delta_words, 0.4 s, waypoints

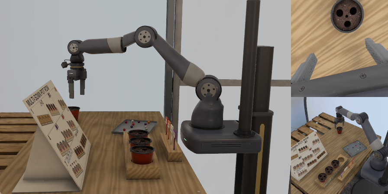R -325 295 1685, -1 100 0, 28 0 96, 100. Base. Camera 447, 0 18 98, 100 -2 0

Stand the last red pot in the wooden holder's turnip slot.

R left 36 down 52 away 48 ccw 1 B500500500
